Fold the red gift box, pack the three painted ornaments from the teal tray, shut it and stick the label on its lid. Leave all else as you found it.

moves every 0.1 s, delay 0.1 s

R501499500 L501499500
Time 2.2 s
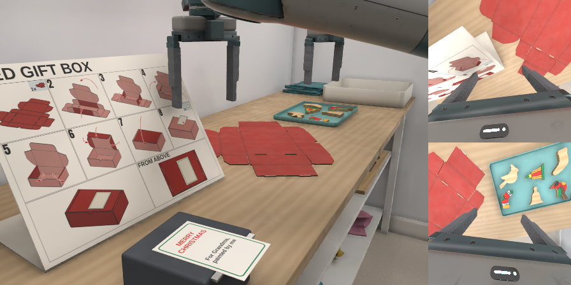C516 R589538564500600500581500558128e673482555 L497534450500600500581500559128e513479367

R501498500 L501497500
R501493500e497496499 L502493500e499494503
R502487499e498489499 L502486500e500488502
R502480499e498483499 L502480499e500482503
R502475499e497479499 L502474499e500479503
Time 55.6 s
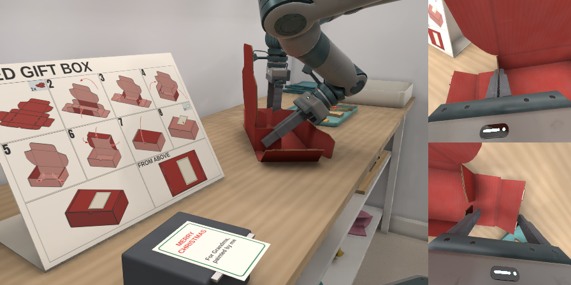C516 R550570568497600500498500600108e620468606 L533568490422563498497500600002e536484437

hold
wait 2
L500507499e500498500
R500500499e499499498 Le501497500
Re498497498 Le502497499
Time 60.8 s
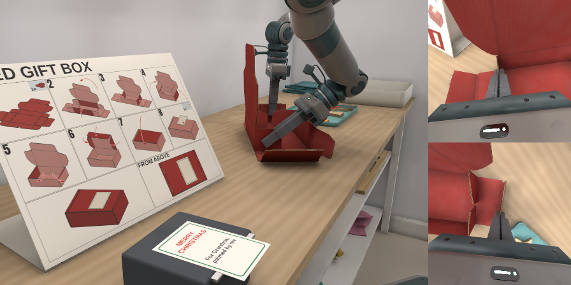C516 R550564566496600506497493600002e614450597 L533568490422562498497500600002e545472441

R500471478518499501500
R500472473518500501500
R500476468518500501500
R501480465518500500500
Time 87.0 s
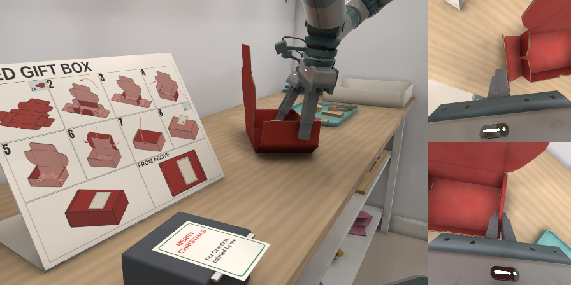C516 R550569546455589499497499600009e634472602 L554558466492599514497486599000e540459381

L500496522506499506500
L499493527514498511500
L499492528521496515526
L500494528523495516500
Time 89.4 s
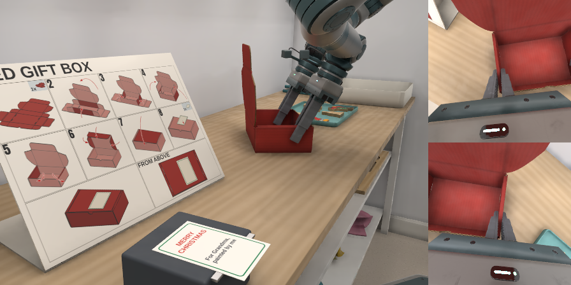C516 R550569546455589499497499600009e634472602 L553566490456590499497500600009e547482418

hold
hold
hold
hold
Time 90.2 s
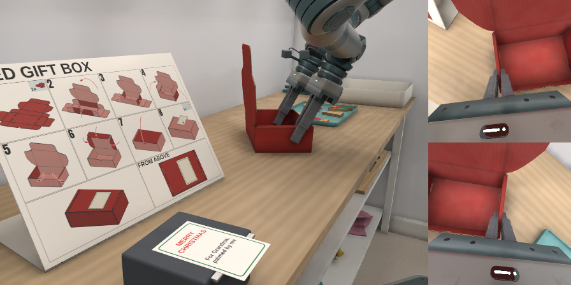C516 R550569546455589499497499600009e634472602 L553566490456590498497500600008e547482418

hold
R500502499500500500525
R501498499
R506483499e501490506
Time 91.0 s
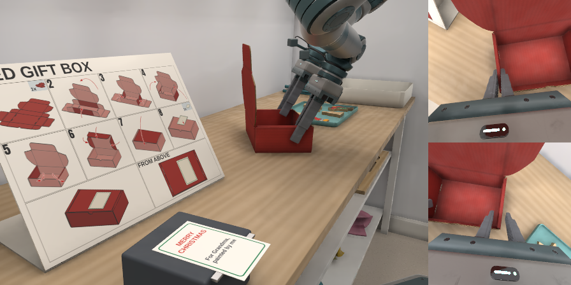C516 R555558546455589499497499600034e636467606 L553566490456590498497500600008e547482418

R493467468485495489489
R483478453478492484500e471482491
R477487444473491481493e469502480
R475492439472492482500e467516470
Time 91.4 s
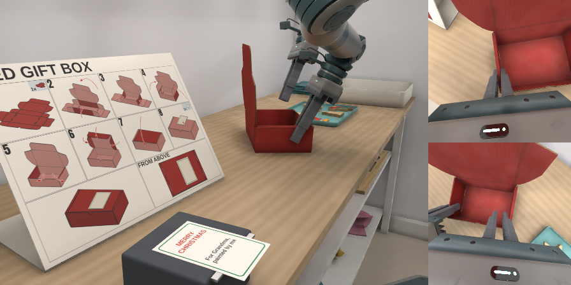C516 R551547532471593476491522597007e629459605 L553566490456590498497500600008e547482418

R475495436474492483500e465521463 L500504499
R479499436481494488500e465521460
R484504437488496493493e468520460
R488509440e472517461
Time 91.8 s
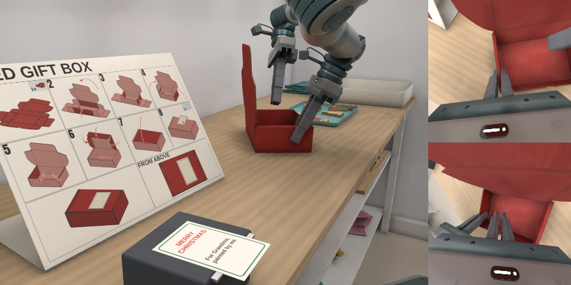C516 R544547513488587452489546588000e619464596 L553566490456590498497500600008e547482418

R489511443498500499500e474514462
R492515451
R496519460
R499516474
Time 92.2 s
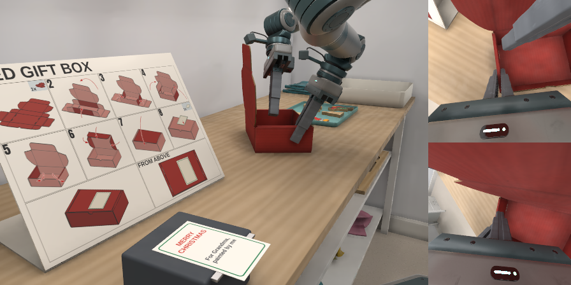C516 R540551494490586450490549586000e610470582 L553566490456590498497500600008e547482418

R500509487
hold
hold
hold
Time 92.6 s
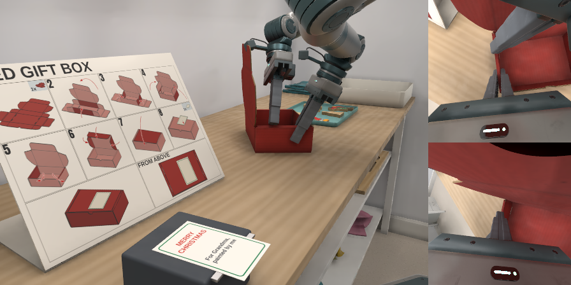C516 R540555489490586450490549586000e608473577 L553566490457590498496500600008e547482418

hold
hold
R501499501
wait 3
R501502500 L500506499
R501505501 L500508499
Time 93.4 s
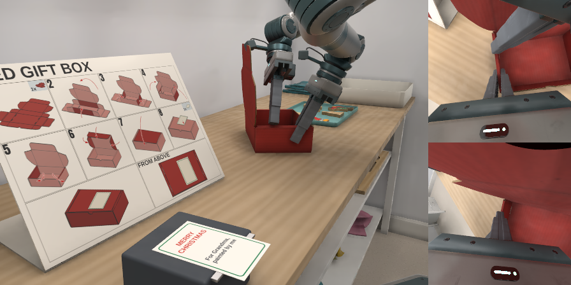C516 R540555489490586450490549586000e608473577 L553566490457590498496500600008e547482418

R501507501 L500510499
R501507501 L500511499
R501509501 L500513499
R501511501 L500515499
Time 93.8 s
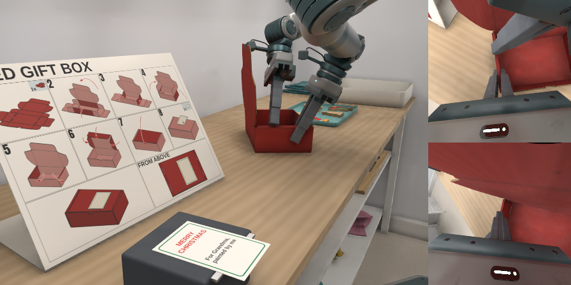C516 R540555489490586449490550586000e608474577 L553566490457590498496500600008e547482418

R501513501 L500517499
R501515500 L500518499
R501515499 L500517499
R501516499
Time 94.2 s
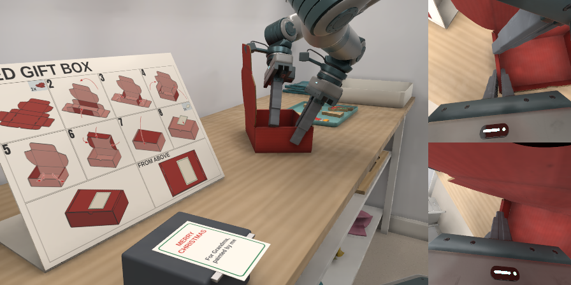C516 R540556490490585449490550586000e609475576 L553567490455589498496501600009e548483418

hold
hold
hold
R504501509 L500508500500500499524
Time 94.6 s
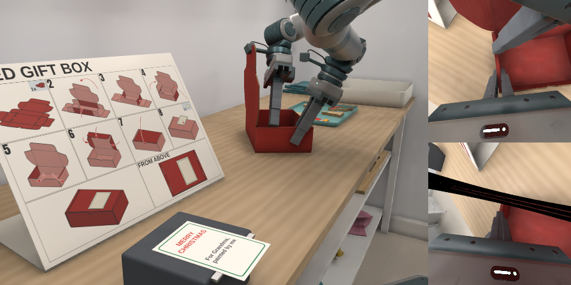C516 R540556490490585448490551586000e609475576 L553567490455589498496500600009e548483418

R507487519502500501510 L502499500500500500500e499498503
R512475534506500501507 L505478502e495491504
R517464542510501502503e508463535 L517461501e493487505
R524468554518502501500 L522455497e493488504
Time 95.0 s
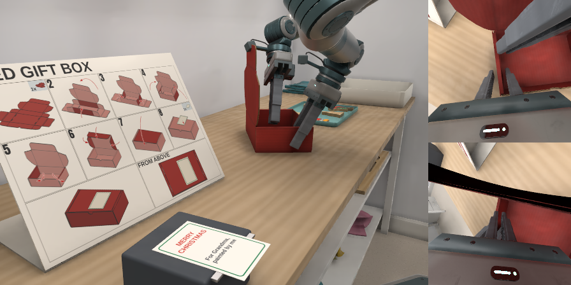C516 R541552498490587452490547587006e612468586 L553566490455589498496501600033e547482419

R528476563523503501509 L522455493500500500500e493488501
R529483568523503500500 L522460484500500496500e492488491
R529487570521503499512 L526466475500500491500e492488480
R531491569516502498500 L537478468500500482500e494492467
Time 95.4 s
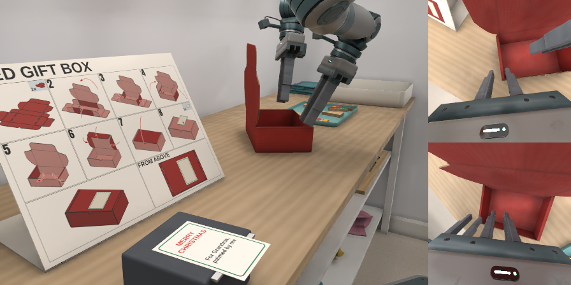C516 R551543520487596475493524597034e616455598 L562550487458591499496500600033e544478417

R533492567511501498511 L548489465501500475497e498496458
R536494565507500497500 L555495465501499470500
R536495564505500497512 L555497467501499470500
R536496564504500496500 L539498477501500479500
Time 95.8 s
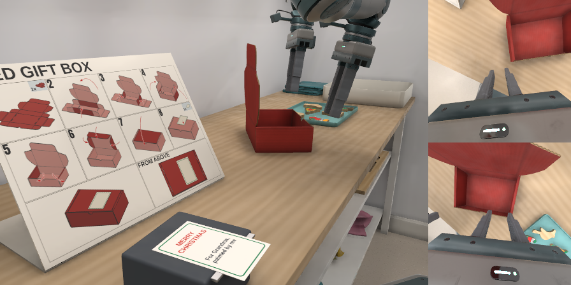C516 R563541543489599488494511599057e630448610 L578546475485599499496500600030e544477401

R536497564504500496512 L521499488501500489500
R536497564504500496500e545484525
R536497564504501497511e544483522
R536496563503501497500
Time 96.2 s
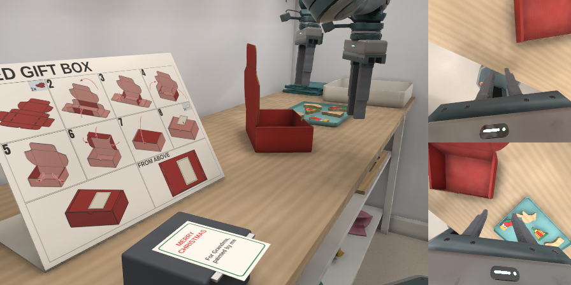C516 R574540563492599492495508600070e643445618 L585545471499600500496500600030e545478396

R536495563503500497512
R537495563504500496500
R536495563504500496512
R535496563504501497500e539488509
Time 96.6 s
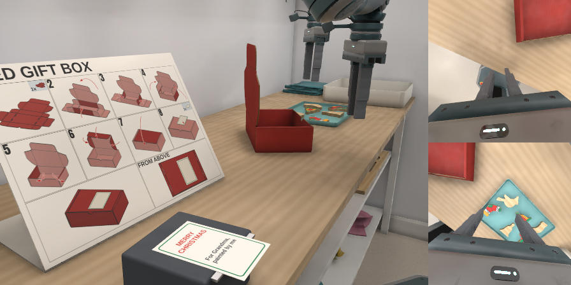C516 R588538589497600496495504600104e664438625 L585546471500600500496500600030e545478396

R533496559503501497500e536488507
R524497541
R512497520502500499500
R504499504
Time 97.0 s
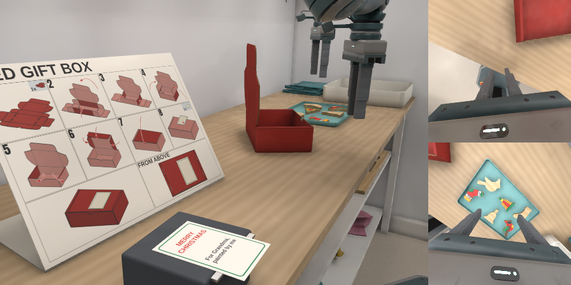C516 R598537608499600499496501600104e674435627 L585546471500600500496500600030e545477396

hold
R500499498
hold
hold
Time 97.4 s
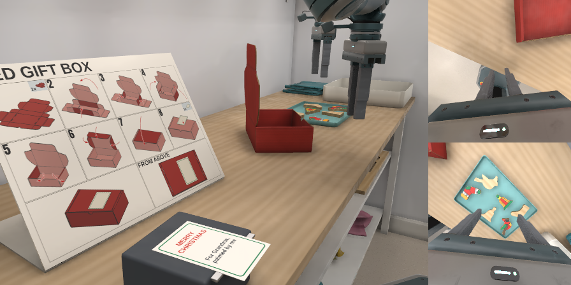C516 R598537608500600500496500600104e674435627 L585546471500600500496500600030e545477396

hold
R500498498
hold
hold
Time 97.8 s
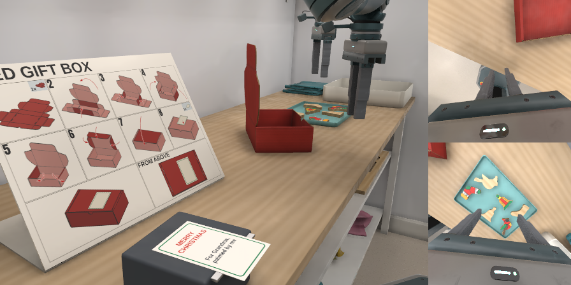C516 R598537608500600500496500600104e674435627 L585546471500600500496500600030e545477396

hold
hold
R521508509498489506500
R541516520496479512500
R557522528495472517500
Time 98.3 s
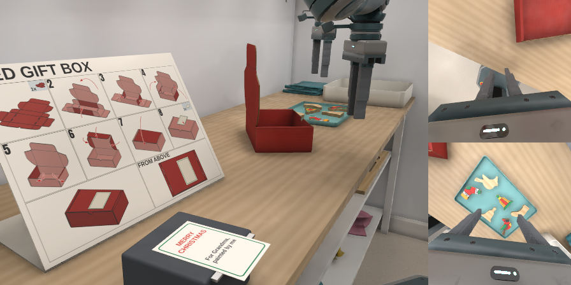C516 R601539610496600499489501599104e683435628 L585546471500600500496500600030e545477396

R558521528495471518500
R550524524496475516500
R539528519497480513500 L500500498
R524522511498487508500
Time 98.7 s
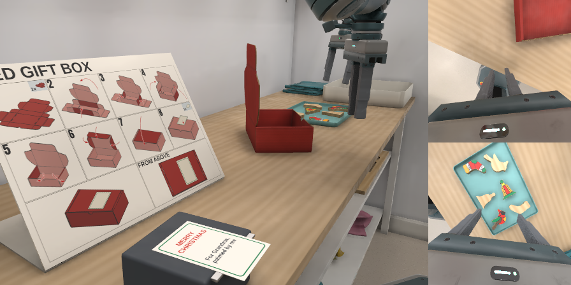C516 R619546618480597489460502592104e703433626 L586545471499600500496500600030e545477396

R512512506500493504500
hold
hold
hold
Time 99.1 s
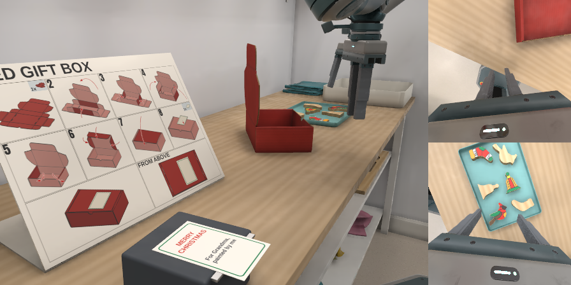C516 R625552621474596485449500586104e708433625 L585546471500600500496500600030e545477396

R503516500500495500474
R505533501500490500471
R504543501500490499500
R502542500e472519502
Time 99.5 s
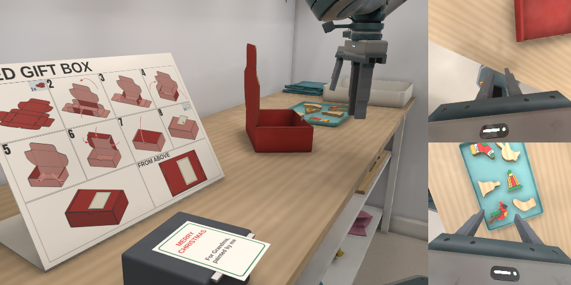C516 R626557622475596484445500584075e705435625 L586546471499600500496500600030e545477396

R501534499501497500500e477517501
R501525499
R501514499
hold
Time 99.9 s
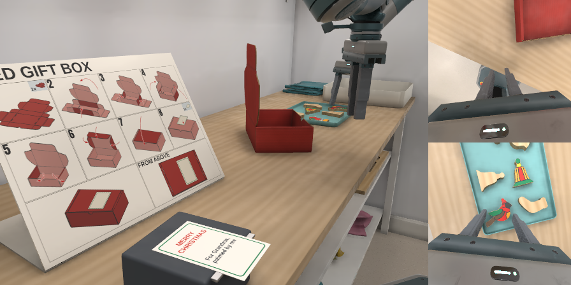C516 R626571622477596483440500580075e697442626 L585546471500600500496500600030e545478396

hold
R500499499500500500473
hold
hold
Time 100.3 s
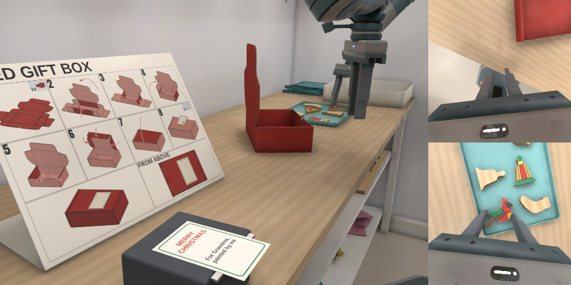C516 R626572622477596483440500580066e697443626 L585546471500600500496500600030e545478396

hold
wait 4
R501475499
R499452498
R493436494
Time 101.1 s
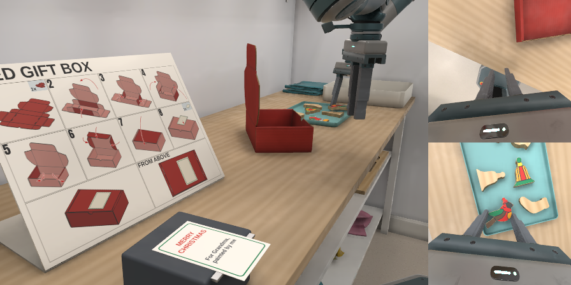C516 R626568622477596483440500580066e698442626 L585546471500600500496500600030e545478396

R484437486 L501499498500500500500
R467451474
R450467463499499500500e471498505
R438483455
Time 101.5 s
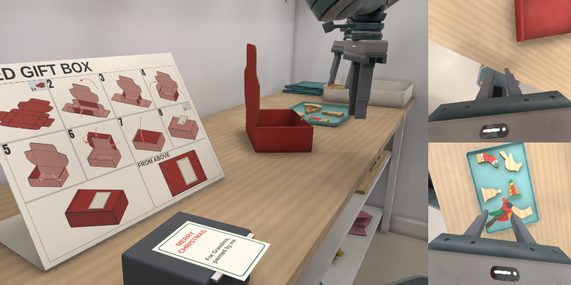C516 R616547615477596483440500580066e702434626 L586546471500600500496500600030e545478396

R433492452500498500500
R433497450
R433498449
R433498449500499501500e428516492
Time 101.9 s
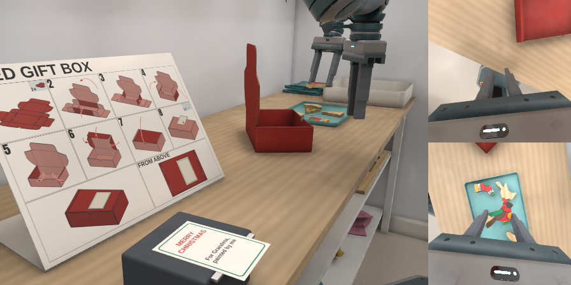C516 R592546598477596482439500579066e680439627 L585546471500600500496500600030e545478396

R432498449e426513488
R432498449500498501500e425512483
R434499449e428512479
R440499446
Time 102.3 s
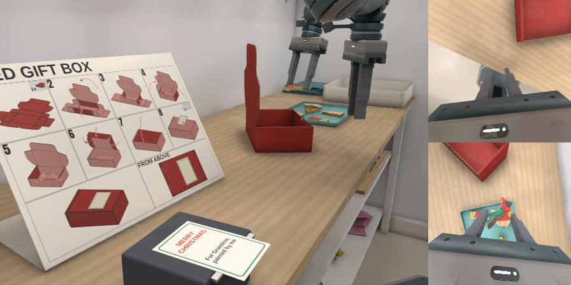C516 R568546581477596481437500578065e654443622 L585546471500600500496500600030e545478396

R446500442
R455500437500499501500
R465501433e445512468
R475501431
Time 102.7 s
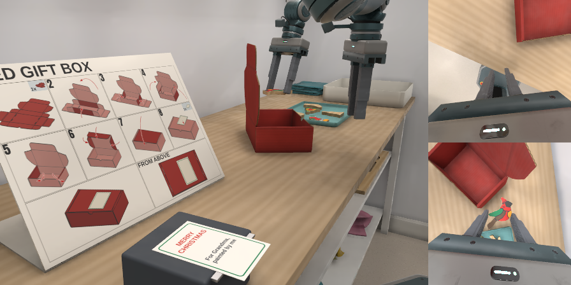C516 R551546559477596481436500577065e633448612 L585546471500600500496500600030e545478396

R483502430
R490503429
R495503429e463514466
R497503430e464514464
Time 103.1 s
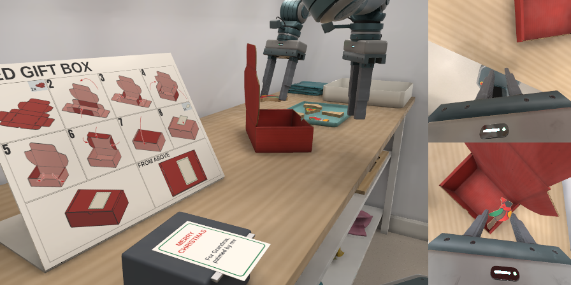C516 R546547538477596481436500577065e622451604 L585546470500600500496500600030e545478396

R497503430e465513462
R497503430
R498503434
R499502454
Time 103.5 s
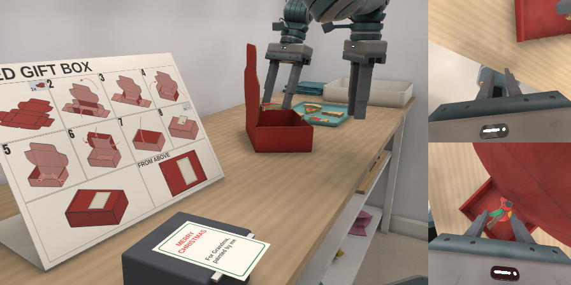C516 R544549513477596481436500577065e610456591 L585546470500600500496500600030e545478396

R500500477
hold
hold
hold
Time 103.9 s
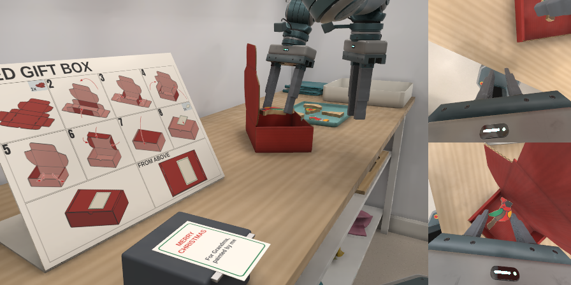C516 R544549504477595481436500577065e605459584 L585546470500600500496500600030e545478396

hold
hold
hold
hold
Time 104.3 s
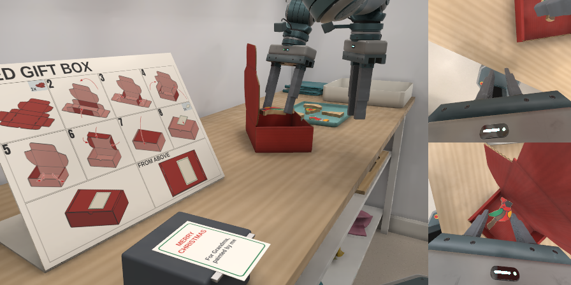C516 R544549504477595481436500577065e605459584 L585546470500600500496500600030e545478396

R502500501
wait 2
R501499500
hold
R501509500
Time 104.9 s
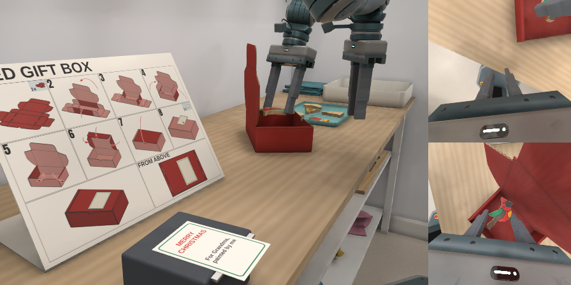C516 R544550504477595481436500577065e605459584 L585546470500600500496500600030e545478396

R502529499
R503545499501499499500
R502550498e502527484
R501544499e502523485
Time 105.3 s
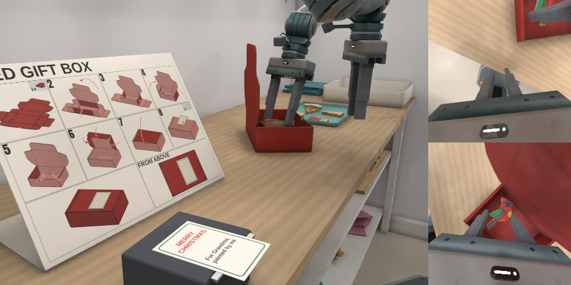C516 R544560504478596481436500577065e606464582 L585546470500600500496500600030e545478396

R502533500e502518489
R502520500e502511493
hold
R501502500500500500510
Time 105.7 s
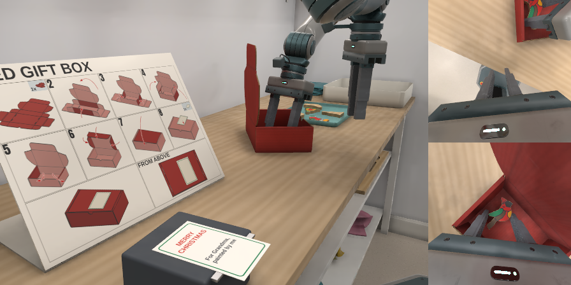C516 R544572504478596482436500576065e606471577 L585546470500600500496500600030e545478396

hold
hold
hold
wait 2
R501477500
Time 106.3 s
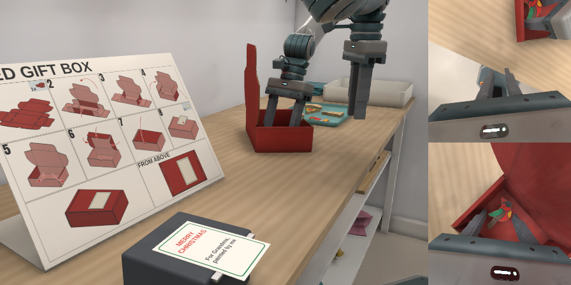C516 R544572504478596482436500577075e606471577 L585546470500600500496500600030e545478396

R501456500
R500439502
R502439506e496463520
R502450525
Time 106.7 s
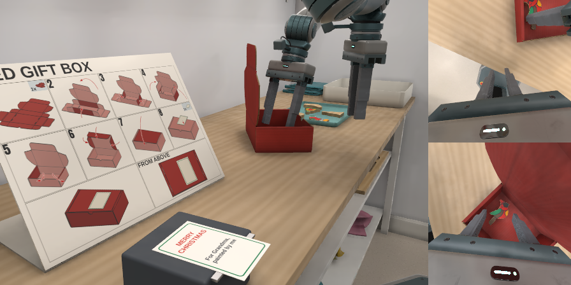C516 R544555505478596482436500577075e605462583 L585546470500600500496500600030e545478396

R503464547500500500500
R504480565
R505491574e535483542
R506498577e537485539
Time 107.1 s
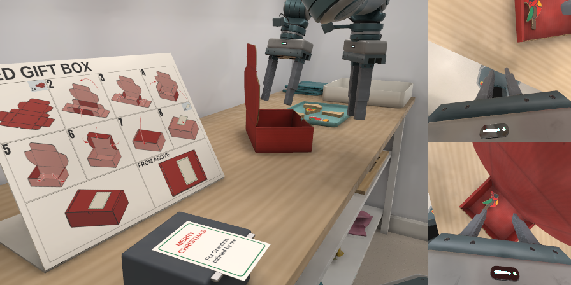C516 R545546524478596482436500577075e614453596 L585546470500600500496500600030e545478396

R506499578500502500503e538486536
R510499577500509500500e540490533
R516499575500519500504e543494531
R525500567500532500500e545498528
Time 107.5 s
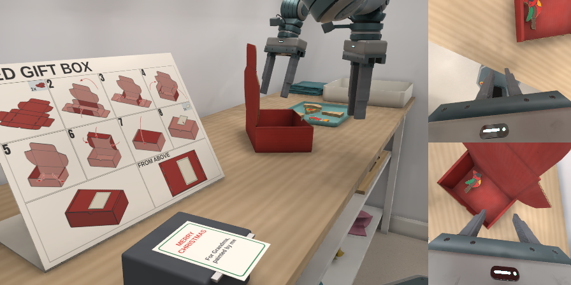C516 R548545552476596484443500582082e628448609 L585546471500600500496500600030e545478396

R532501555500543500505
R536501540501549500500
R536501527501552500504
R536501518501552500500
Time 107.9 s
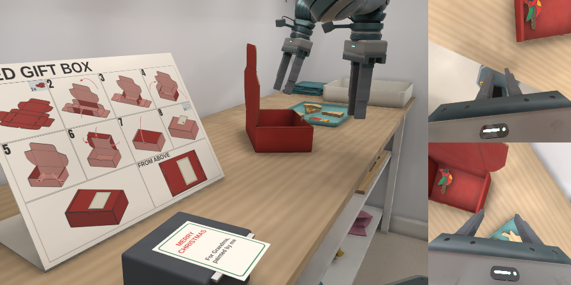C516 R560546569471596499496500600091e643451616 L586546471500600500496500600030e545478396

R536501513500553500505e516517501
R538501511500553500500e512517499
R538500509501553500505e508518497
R539501509501553500500e506518496
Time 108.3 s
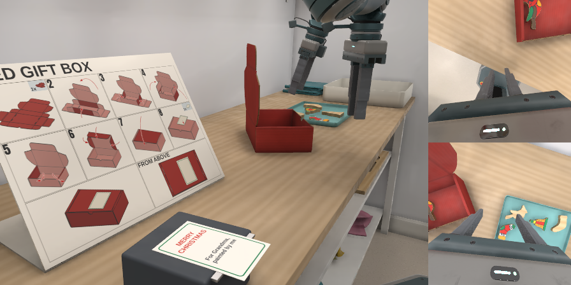C516 R573547573477596516557500582101e649457616 L585546471500600500496500600030e545478396

R539502508501552500503e506518495
R536509506500547500500e506519494
R531514505501540500500e505520493
R520513503501526500500e503514495
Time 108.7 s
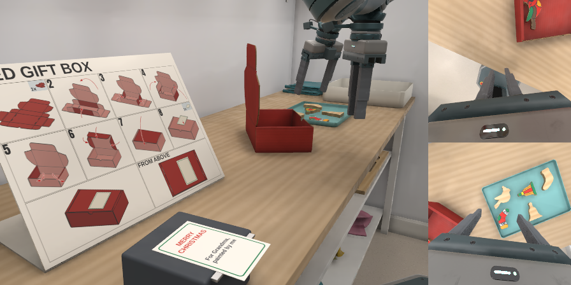C516 R584549575488596526591500542104e651462615 L585546471500600500496500600030e545477396

R510506501
hold
hold
R500499499500500500500
R500501499500500500469
